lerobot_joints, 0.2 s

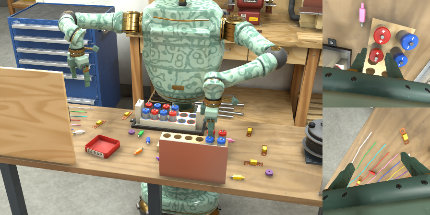R joints 119 89 -108 124 -125 115 -144, 348 -411 178, 0 0 -100, 62 78 0, 110. L joints 91 39 -96 95 115 -97 -4, 501 196 78, 0 0 -100, 100 0 0, 43. Torso joints 343. Base. Camera 1828 294 917, -85 -19 -49, -21 98 -1
{"right_j1.pos": 118.8, "right_j2.pos": 88.8, "right_j3.pos": -107.5, "right_j4.pos": 124.0, "right_j5.pos": -124.8, "right_j6.pos": 114.6, "right_j7.pos": -144.4, "right_grip.pos": 100, "left_j1.pos": 91.3, "left_j2.pos": 39.2, "left_j3.pos": -96.1, "left_j4.pos": 95.1, "left_j5.pos": 114.7, "left_j6.pos": -97.3, "left_j7.pos": -4.0, "left_grip.pos": 39, "t1.pos": 342.6, "forward.pos": 0.0, "left.pos": 0.0, "turn_left.pos": 0.0}

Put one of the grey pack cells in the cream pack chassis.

{"right_j1.pos": 118.7, "right_j2.pos": 88.8, "right_j3.pos": -107.5, "right_j4.pos": 124.0, "right_j5.pos": -124.8, "right_j6.pos": 114.6, "right_j7.pos": -144.4, "right_grip.pos": 100, "left_j1.pos": 90.8, "left_j2.pos": 39.1, "left_j3.pos": -96.1, "left_j4.pos": 94.7, "left_j5.pos": 114.2, "left_j6.pos": -97.0, "left_j7.pos": -4.3, "left_grip.pos": 3, "t1.pos": 342.6, "forward.pos": 0.0, "left.pos": 0.0, "turn_left.pos": 0.0}
